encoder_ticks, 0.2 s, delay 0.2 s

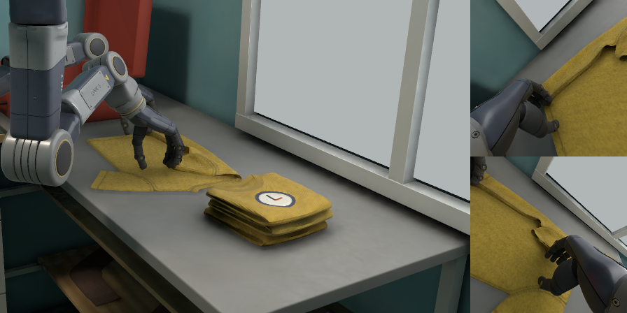R joints -73 0 25 101 -29 -76 51, 378 4 31, 1 0 -100, 100 -3 1, 40, tips 15 20 124, 21 74 125, 4 75 125, -13 75 122, -28 77 109. L joints 9 -3 3 104 9 -64 -16, 443 247 29, 1 0 -100, -100 3 -1, 39, tips 14 -20 125, 21 -74 125, 4 -74 126, -12 -75 122, -28 -76 109. Torso joints 600. Base. Camera -205 -1252 527, 50 80 -33, 86 -51 5
1215,2048,2335,3197,1722,1180,2624,40,15,20,124,21,74,125,4,75,125,-13,75,122,-28,77,109,2148,2009,2088,3230,2156,1319,1872,39,14,-20,125,21,-74,125,4,-74,126,-12,-75,122,-28,-76,109,600,0,0,2048

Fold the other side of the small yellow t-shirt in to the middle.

1195,2020,2307,3246,1722,1134,2656,40,15,19,124,21,74,125,4,75,125,-13,75,122,-28,77,109,2152,1978,2092,3276,2162,1301,1866,39,15,-20,125,21,-74,125,4,-74,126,-12,-75,122,-28,-77,109,600,0,0,2048
